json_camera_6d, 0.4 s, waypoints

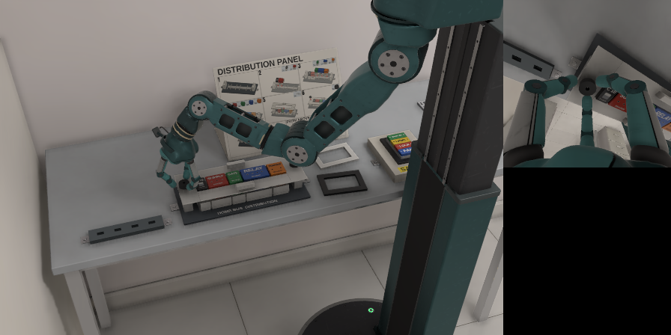R -184 37 1638, 1 77 64, 96 -19 20, 34, tips 0 -26 151, 21 12 151, -22 13 151. Base. Camera 1159, -2 -77 -64
{"arm": {"position": [-0.184, 0.037, 1.638], "rotation": [-0.275, -0.613, 0.741, 0.961, -0.187, 0.203], "gripper": 0.034, "thumb": [0.000, -0.026, 0.151], "index": [0.021, 0.012, 0.151], "middle": [-0.022, 0.013, 0.151]}, "base": [0.000, 0.000, 0.000]}

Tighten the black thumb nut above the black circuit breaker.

{"arm": {"position": [-0.174, 0.030, 1.647], "rotation": [-0.284, -0.610, 0.740, 0.956, -0.235, 0.174], "gripper": 0.036, "thumb": [0.000, -0.029, 0.153], "index": [0.025, 0.015, 0.153], "middle": [-0.025, 0.015, 0.153]}, "base": [0.000, 0.000, 0.000]}
